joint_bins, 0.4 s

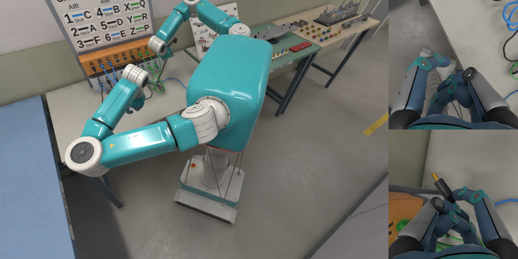R joints 97 52 -101 109 -103 108 154, 448 -330 982, 12 -72 -68, -13 67 -73, 0, tips 0 18 95, 7 0 122, 0 -16 67, -9 0 121. L joints 68 56 -49 137 -106 97 73, 376 169 1016, 35 -11 -93, 89 -27 36, 0, tips 0 -18 95, 15 0 123, 0 16 67, -15 0 123. Torso joints 446. Base. Camera -59 621 1597, 20 -59 -78, -94 -34 1

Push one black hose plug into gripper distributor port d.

175 93 90 116 138 114 113 0 128 128 128 128 128 128 128 128 128 128 128 128 128 128 128 128 128 128 128 0 128 128 128 128 128 128 128 128 128 128 128 128 129 128 128 128
